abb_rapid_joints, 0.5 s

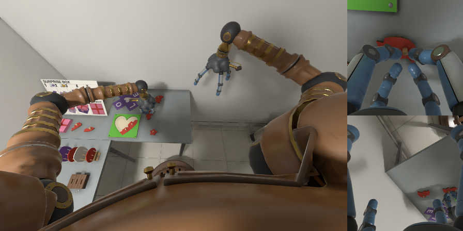R joints 67 79 -84 114 82 -99 -45, 611 -371 1129, 0 0 -100, 0 100 0, 195, tips 0 -110 179, 109 0 179, 0 109 179, -109 0 179. L joints 32 73 -112 94 70 -71 -77, 638 85 855, -1 0 -100, 82 57 -1, 24, tips 0 22 179, 22 0 178, 0 -22 178, -21 0 178. Torso joints 459. Base. Camera 102 -15 1685, 47 -9 -88, -19 -98 0
T_ROB_R: MoveAbsJ [67.3,78.7,-84.5,113.6,81.7,-99.4,-45.0], vmax, fine, tool0;
T_ROB_R: g_MoveTo 195.4;
T_ROB_R: Set_thumb [0.0,-109.6,178.9];
T_ROB_R: Set_index [109.4,0.0,179.0];
T_ROB_R: Set_middle [0.0,109.4,179.0];
T_ROB_R: Set_ring [-109.4,0.0,179.0];
T_ROB_L: MoveAbsJ [32.1,72.7,-111.5,94.2,70.2,-70.6,-76.8], vmax, fine, tool0;
T_ROB_L: g_MoveTo 24.2;
T_ROB_L: Set_thumb [0.0,22.0,179.2];
T_ROB_L: Set_index [22.3,0.2,178.4];
T_ROB_L: Set_middle [0.1,-21.8,178.5];
T_ROB_L: Set_ring [-21.5,0.1,178.4];
Set_torso [458.8];
Set_base [0.0,0.0,0.0];

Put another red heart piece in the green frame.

T_ROB_L: MoveAbsJ [31.9,70.5,-112.7,91.6,68.4,-69.0,-77.8], vmax, fine, tool0;
T_ROB_L: g_MoveTo 24.5;
T_ROB_L: Set_thumb [0.0,21.3,178.6];
T_ROB_L: Set_index [22.6,0.2,178.5];
T_ROB_L: Set_middle [0.1,-22.1,178.6];
T_ROB_L: Set_ring [-21.8,0.1,178.6];
Set_base [0.1,0.1,0.0];
